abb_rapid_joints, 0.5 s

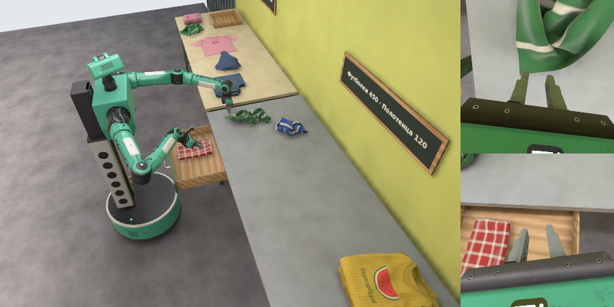R joints 65 76 -80 137 37 -56 60, 517 -284 934, 67 18 -72, 26 -97 -1, 29. L joints 82 8 -86 42 82 -85 36, 789 97 879, 1 0 -100, 4 -100 0, 28. Torso joints 615. Base. Camera 423 -1884 2297, 13 73 -68, 97 -23 -6
T_ROB_R: MoveAbsJ [64.6,75.8,-80.4,136.6,37.4,-56.1,59.8], vmax, fine, tool0;
T_ROB_R: g_MoveTo 28.9;
T_ROB_L: MoveAbsJ [81.8,8.1,-85.9,41.9,81.9,-85.4,35.9], vmax, fine, tool0;
T_ROB_L: g_MoveTo 28.1;
Set_torso [615.3];
Set_base [0.0,0.0,0.0];

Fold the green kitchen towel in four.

T_ROB_R: MoveAbsJ [64.7,75.8,-80.4,136.6,37.6,-56.1,59.7], vmax, fine, tool0;
T_ROB_L: MoveAbsJ [80.9,9.1,-87.5,43.2,82.9,-83.9,53.3], vmax, fine, tool0;
T_ROB_L: g_MoveTo 37.0;
Set_torso [614.4];
